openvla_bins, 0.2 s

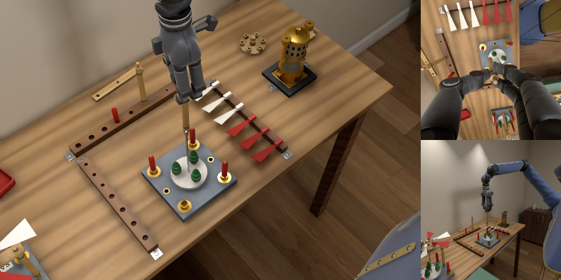R -58 -108 1065, 3 61 80, 45 70 -55, 1, tips 0 -12 177, 15 12 178, -15 11 178. Base. Camera 1972, 0 -55 -84

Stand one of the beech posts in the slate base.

151 147 151 127 129 128 0 128 128 128 128 128 128 128 128 128 128 128 128
